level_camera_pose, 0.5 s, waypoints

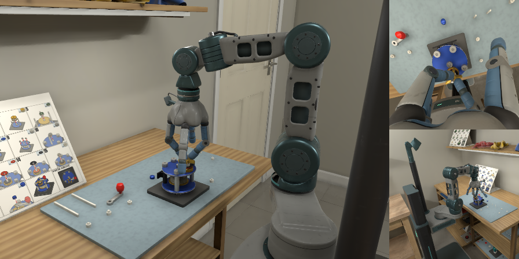R -11 376 882, 0 100 0, 99 0 -12, 6, tips 0 -13 155, 109 0 151, 0 12 155, -97 0 156. Base. Camera 507, 1 32 95, 100 -2 0
R497594470500600500599500488006t500500500i500500500m500500500r500500500 B500500500

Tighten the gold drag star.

R497592470500600500599500512010t500496502i509500493m500504502r483500490
